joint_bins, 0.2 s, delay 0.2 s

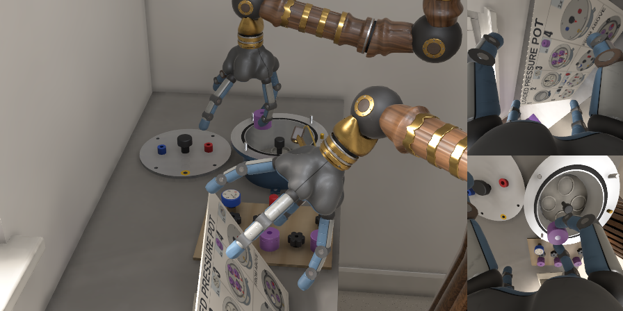R joints -8 -8 38 108 5 -102 -142, 419 -465 179, 0 1 -100, -41 91 1, 163, tips 0 -142 158, 41 0 179, 0 41 180, -141 0 160. L joints 77 48 -131 126 -2 -70 119, 556 149 291, 64 -9 -76, -54 -76 -36, 195, tips 0 110 179, 110 0 179, 0 -110 179, -110 0 179. Torso joints 630. Base. Camera 812 1158 1078, -18 -83 -52, -98 22 -2

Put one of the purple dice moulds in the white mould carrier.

129 128 128 121 129 136 128 193 128 128 128 128 128 128 128 128 128 128 128 128 128 128 128 128 128 128 128 255 128 128 128 128 128 128 128 128 128 128 128 128 128 128 128 128
